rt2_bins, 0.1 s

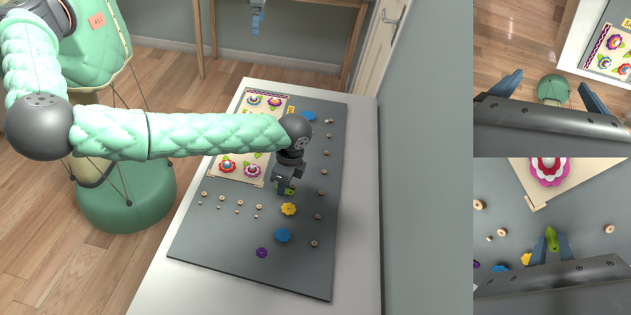R 850 -424 26, 0 0 -100, 28 96 0, 23. L 668 176 208, 0 0 -100, 0 -100 0, 110. Camera 839 -1006 739, -14 68 -72, 98 21 0

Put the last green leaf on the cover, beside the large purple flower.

0 128 128 133 128 128 127 204 128 128 128 128 128 128 0
